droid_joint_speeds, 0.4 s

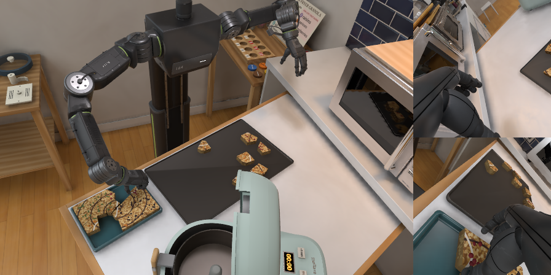R joints 88 69 -115 70 140 -70 -108, 457 -419 40, 0 2 -100, -1 100 2, 38, tips 12 5 105, 12 73 105, 6 37 60, -8 34 52, -18 33 48. L joints 154 86 -128 136 83 -80 50, 401 299 297, 0 -1 -100, -100 0 0, 81, tips 13 10 103, 18 -89 104, 3 -90 105, -11 -90 102, -24 -88 86. Torso joints 896. Base. Camera 1141 -608 991, -58 40 -71, 53 85 5

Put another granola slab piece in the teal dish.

[0.13, 0.02, 0.07, 0.41, -0.19, 0.02, 0.18, 0.53, 0.000, 0.000, 0.000, 0.000, 0.000, 0.000, 0.000, 0.000, 0.000, 0.000, 0.000, 0.002, 0.000, 0.000, 0.000, 0.00, 0.00, 0.00, 0.00, 0.00, 0.00, 0.00, 0.00, 0.000, 0.000, 0.000, 0.000, 0.000, 0.000, 0.000, 0.000, 0.000, 0.000, 0.000, 0.000, 0.000, 0.000, 0.000, 0.000, 0.000, 0.000, 0.000]
